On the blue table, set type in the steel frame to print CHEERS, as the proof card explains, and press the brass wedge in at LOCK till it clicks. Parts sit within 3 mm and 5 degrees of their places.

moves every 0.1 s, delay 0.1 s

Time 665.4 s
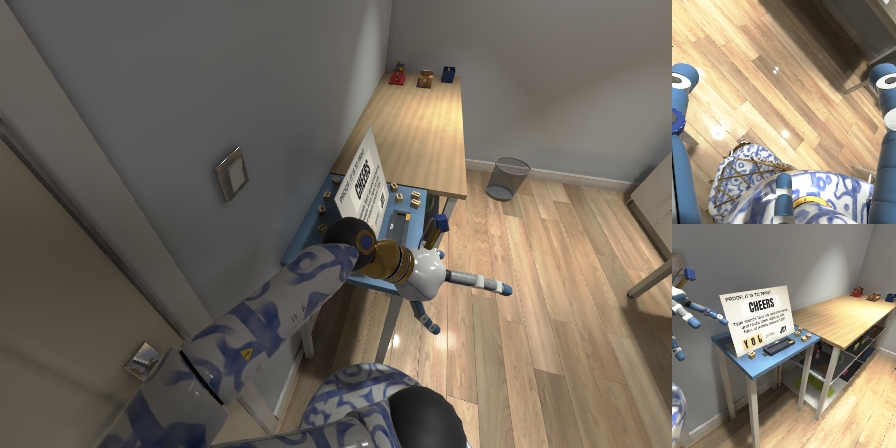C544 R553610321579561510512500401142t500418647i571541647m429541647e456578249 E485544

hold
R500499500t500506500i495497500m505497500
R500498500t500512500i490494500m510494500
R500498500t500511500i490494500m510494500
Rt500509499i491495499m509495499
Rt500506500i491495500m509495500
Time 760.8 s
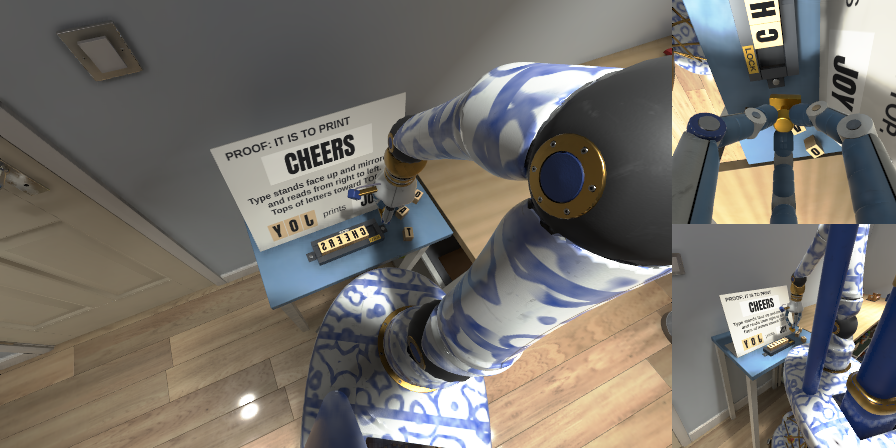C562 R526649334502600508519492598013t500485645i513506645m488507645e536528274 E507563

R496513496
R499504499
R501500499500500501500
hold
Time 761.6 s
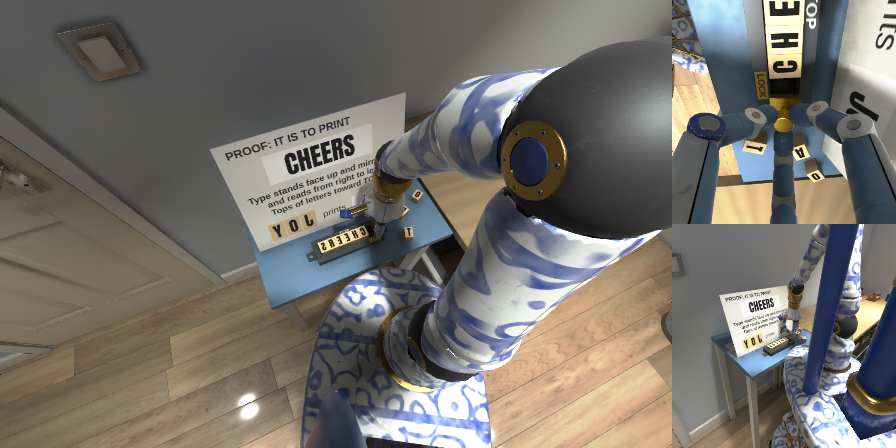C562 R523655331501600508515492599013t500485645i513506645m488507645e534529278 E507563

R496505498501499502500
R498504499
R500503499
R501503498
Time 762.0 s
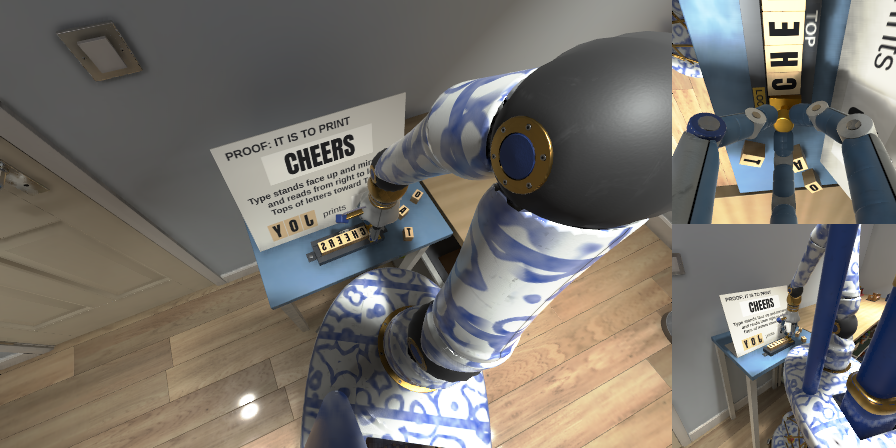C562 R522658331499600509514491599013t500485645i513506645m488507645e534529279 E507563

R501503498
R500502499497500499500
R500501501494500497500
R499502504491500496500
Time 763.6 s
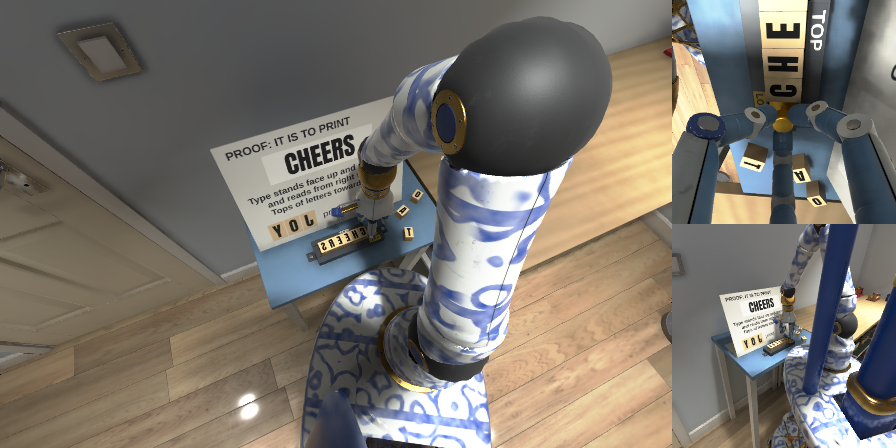C562 R521661332506600493514506599011t500485645i512506645m488505644e528533290 E507563

R501507500
R500508500
Rt500517490
hold
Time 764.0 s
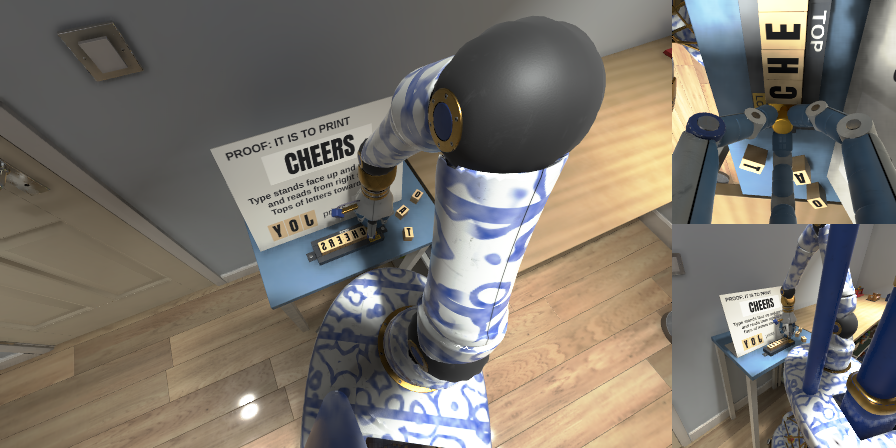C562 R521662332506600493514506599011t500485644i512505644m488505644e528533290 E507563

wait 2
R501503500
R501500500
R501499500
R501498500
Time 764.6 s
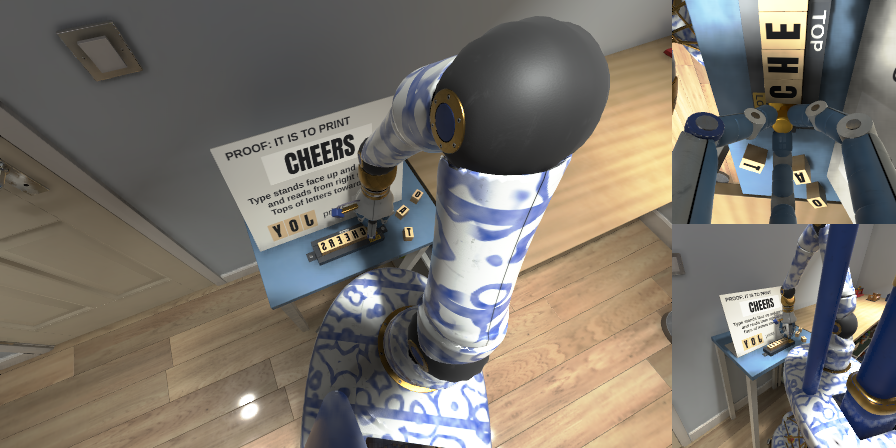C562 R521661332506600493514506599011t500485644i512505644m488505644e528533289 E507563

hold
R500498500
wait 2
R501499501t500509496i488494493m512494493
R501500501t500501500i499500500m501500500
R500500500t500499500i501501500m499501500
Rt500499499i501501500m499501500
R500500500t500498499i501501499m498501499
R500498500t500498500i502501500m498501500
R500495500t500490501i510507501m490506501
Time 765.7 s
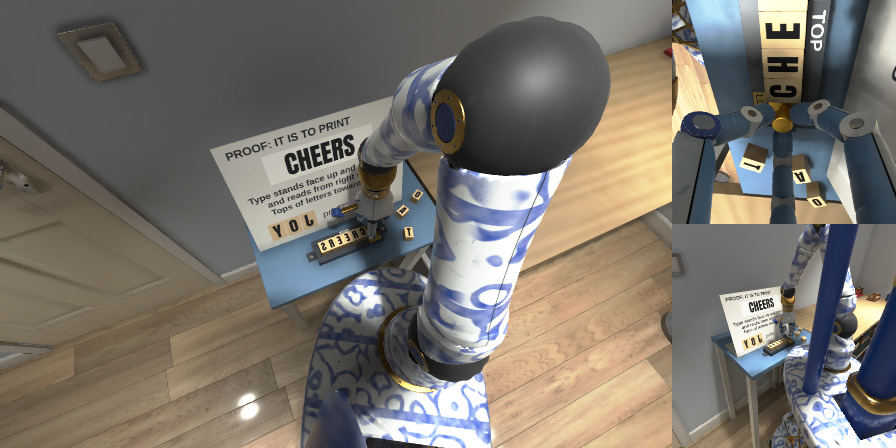C562 R521661332506600493514506599017t500482645i514507645m486507645e528532289 E507563

R501491500t500485502i514509502m486509502
R500487500i512508501m487509501
R500484500i508505501m492506501
R501479501500499500500
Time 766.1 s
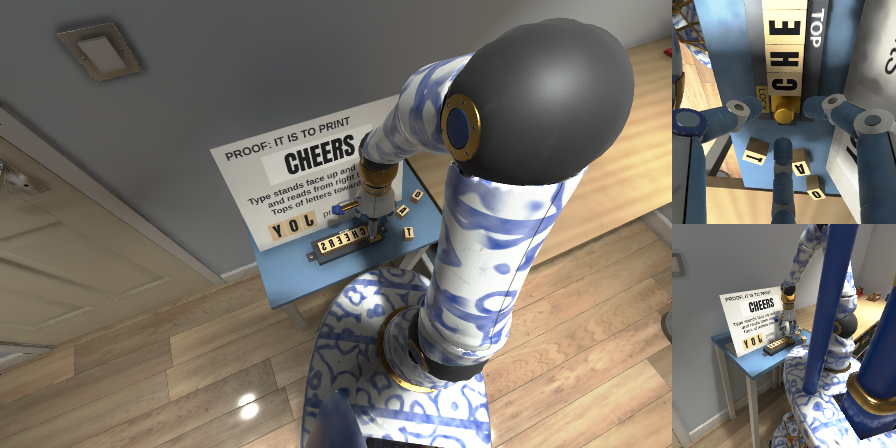C562 R521656332506600493514506599047t500468646i527515646m473515646e530531285 E507563

R502476503501496501500t500499500
R504483506502492503500
R506493510502487504500i500501500
R508501513500480507500
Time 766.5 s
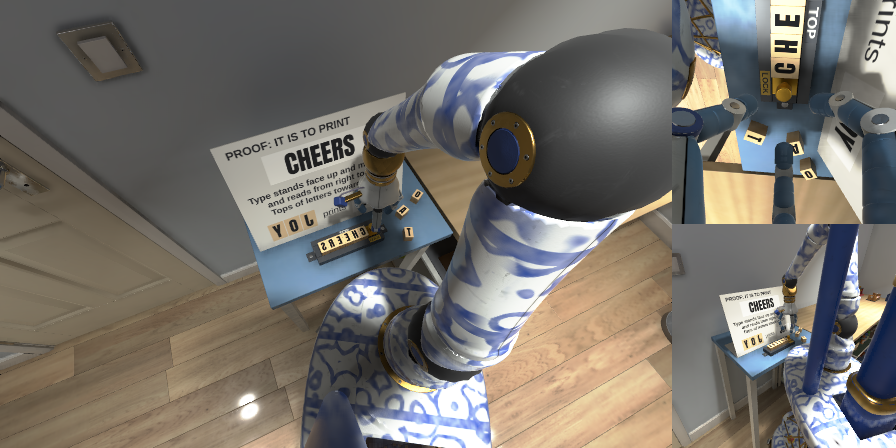C562 R522648334504600496505504600051t500466647i529516647m471517647e534529280 E507563

R511505515497476509500
R511503515493476510500
R508499514490481510500
R503493511490491507500
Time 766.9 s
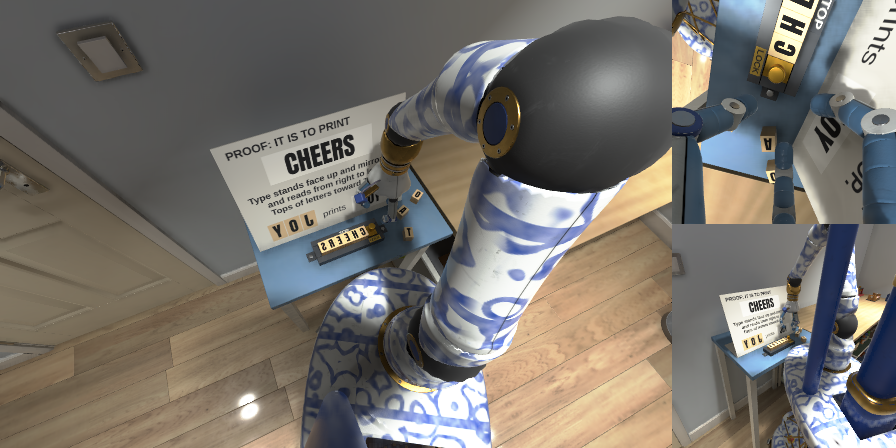C562 R526649341491598486468511594051t500466647i529517647m471517647e535532290 E507563

R497487507492502502500
R494480497501512499500
R493475487511518497500
R493472478519520497500
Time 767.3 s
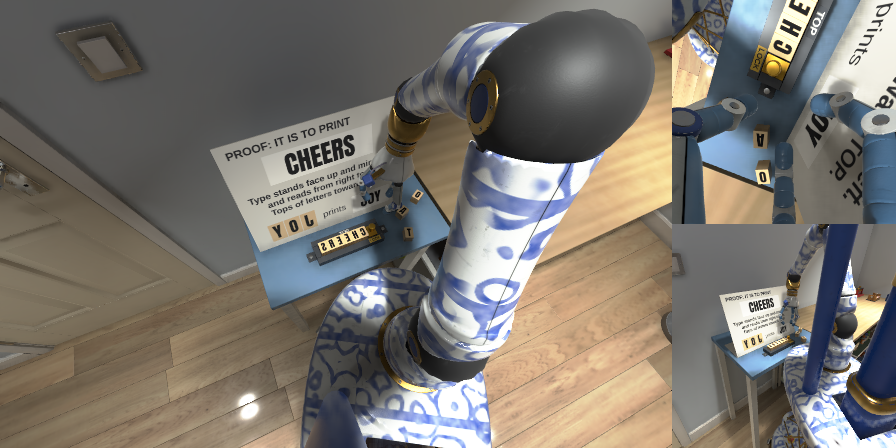C563 R525643341488598485478512597051t500466647i529517647m471517647e536529282 E507563

R494471474522520499500
R496471473522518501500
R497471475521516501500
R498474482515511501500
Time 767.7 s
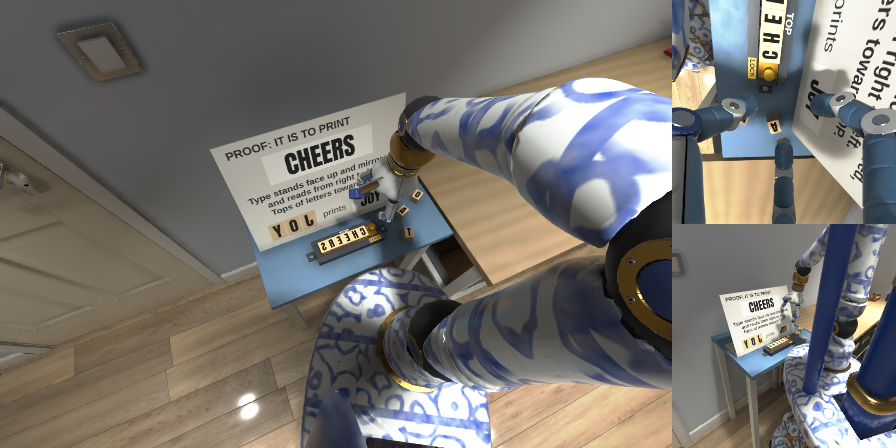C562 R523630331490597521506480598051t500466647i529517647m471517647e545528246 E507563

R499479488509507501500
R500488495504503501500
hold
hold
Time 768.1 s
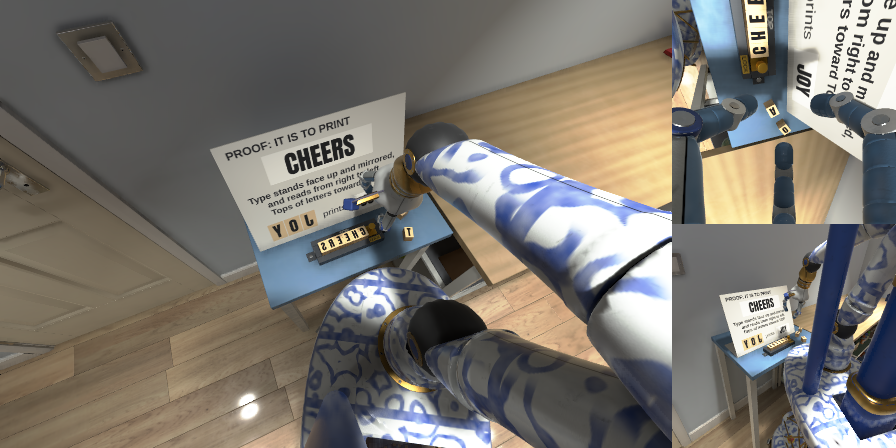C562 R523622327492594534515468593051t500466647i529517647m471517647e548531234 E507563

R500500500
hold
hold
hold
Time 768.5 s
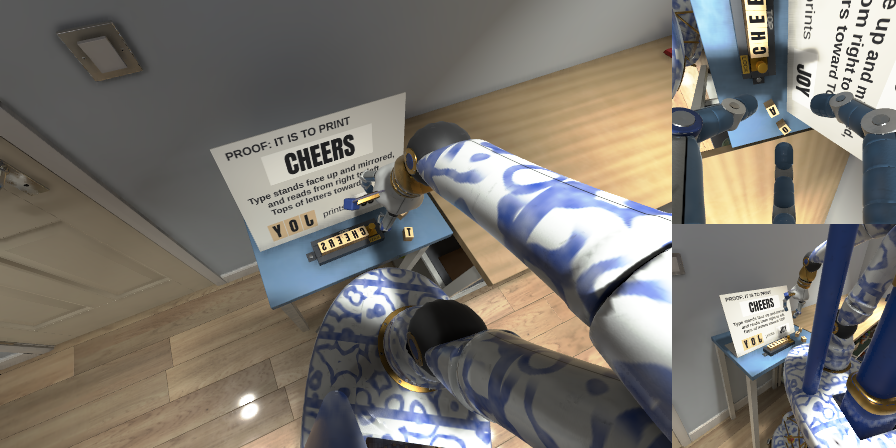C562 R523622327491594533515468594051t500466647i529517647m471517647e548531234 E507563

hold
hold
hold
hold
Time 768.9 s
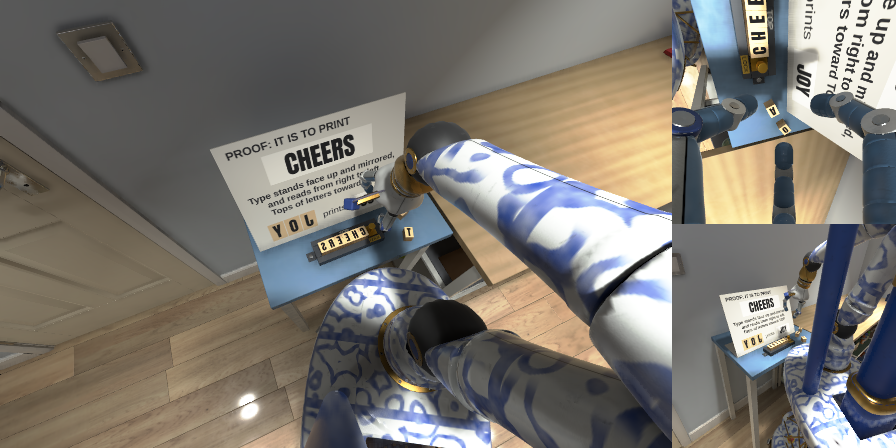C562 R523622327491594533515468594051t500466647i529517647m471517647e548531234 E507563

hold
hold
hold
hold
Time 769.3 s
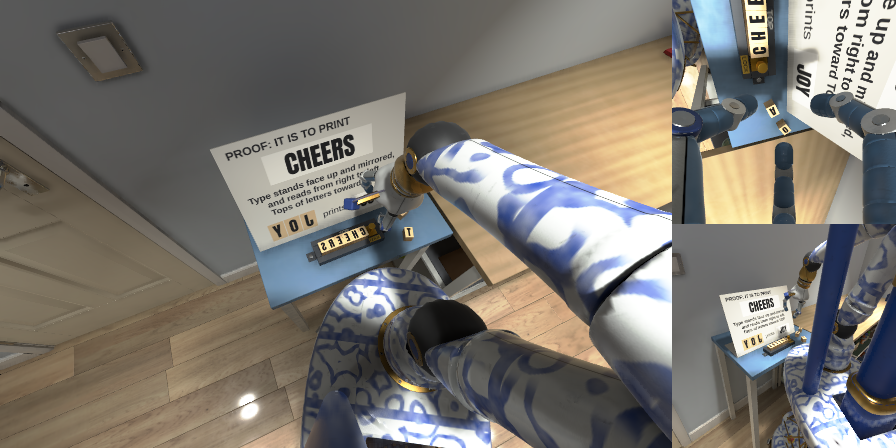C562 R523622327491594533515468594051t500466647i529517647m471517647e548531234 E507563

done
